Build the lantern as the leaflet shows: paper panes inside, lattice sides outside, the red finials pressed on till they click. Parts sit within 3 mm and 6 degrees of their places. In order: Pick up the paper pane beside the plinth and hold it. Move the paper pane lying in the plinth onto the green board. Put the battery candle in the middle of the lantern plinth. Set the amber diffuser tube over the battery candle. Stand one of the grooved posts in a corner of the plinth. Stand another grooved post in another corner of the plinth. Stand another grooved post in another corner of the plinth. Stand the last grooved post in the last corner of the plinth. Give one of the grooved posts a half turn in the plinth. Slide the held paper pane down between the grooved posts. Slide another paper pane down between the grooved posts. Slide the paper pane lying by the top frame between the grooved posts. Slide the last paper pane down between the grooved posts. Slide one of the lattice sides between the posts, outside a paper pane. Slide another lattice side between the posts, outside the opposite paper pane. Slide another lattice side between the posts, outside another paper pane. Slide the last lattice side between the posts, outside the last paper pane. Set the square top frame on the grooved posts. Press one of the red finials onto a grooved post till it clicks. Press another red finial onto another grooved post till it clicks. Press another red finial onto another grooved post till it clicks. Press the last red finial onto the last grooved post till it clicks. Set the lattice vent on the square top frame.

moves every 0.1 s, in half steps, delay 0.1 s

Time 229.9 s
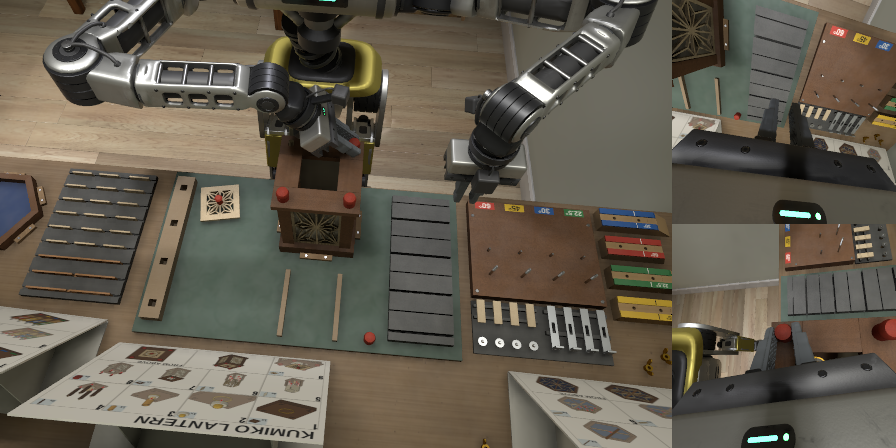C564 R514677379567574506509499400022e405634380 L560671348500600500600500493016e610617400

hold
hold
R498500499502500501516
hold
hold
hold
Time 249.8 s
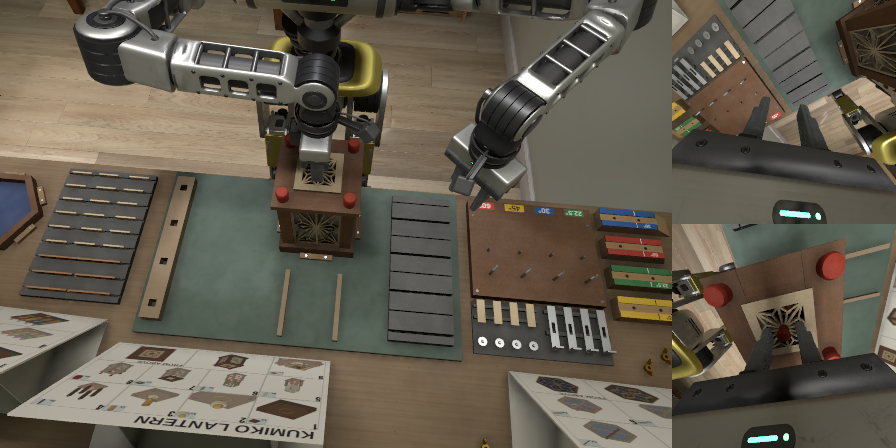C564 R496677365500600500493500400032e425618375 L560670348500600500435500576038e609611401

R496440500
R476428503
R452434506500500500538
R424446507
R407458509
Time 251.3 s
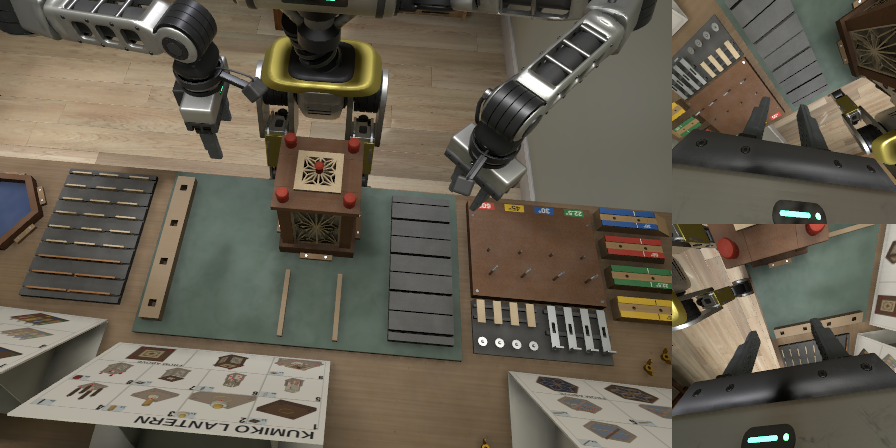C564 R455660370500600500493500400070e388616396 L560670348500600500435500576038e609611401

hold
hold
hold
hold
hold
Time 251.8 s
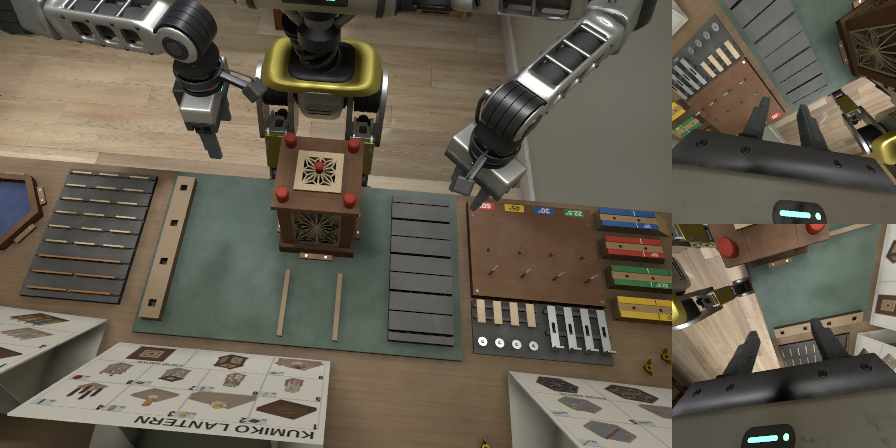C564 R455660370500600500493500400070e388616396 L560670348500600500435500576038e609611401

hold
hold
hold
hold
hold
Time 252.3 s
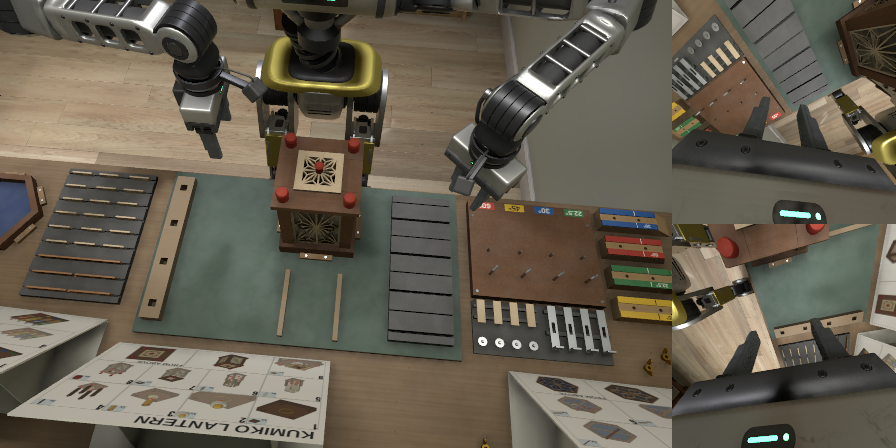C564 R455660370500600500493500400070e388616396 L560670348500600500435500576038e609611401

done
